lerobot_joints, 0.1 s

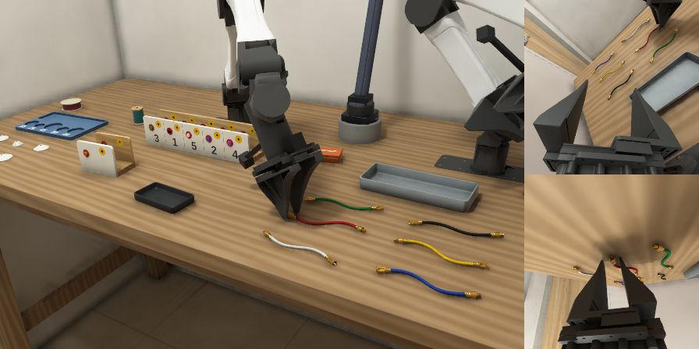R joints 41 33 90 29 74 -29, 410 39 15, 17 52 -84, -96 28 -2, 26. L joints -85 -39 150 90 28 22, 219 303 164, 86 -24 -44, -49 -60 -64, 75. Camera 1096 440 459, -76 -50 -43, -53 85 -5
{"right_j1.pos": 41.0, "right_j2.pos": 32.7, "right_j3.pos": 89.6, "right_j4.pos": 28.6, "right_j5.pos": 73.9, "right_j6.pos": -28.7, "right_grip.pos": 35, "left_j1.pos": -84.9, "left_j2.pos": -39.4, "left_j3.pos": 149.6, "left_j4.pos": 89.9, "left_j5.pos": 28.1, "left_j6.pos": 22.4, "left_grip.pos": 100}

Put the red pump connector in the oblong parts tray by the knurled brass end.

{"right_j1.pos": 41.0, "right_j2.pos": 32.7, "right_j3.pos": 89.6, "right_j4.pos": 28.6, "right_j5.pos": 73.9, "right_j6.pos": -28.7, "right_grip.pos": 0, "left_j1.pos": -84.9, "left_j2.pos": -39.4, "left_j3.pos": 149.6, "left_j4.pos": 89.9, "left_j5.pos": 28.1, "left_j6.pos": 22.4, "left_grip.pos": 100}
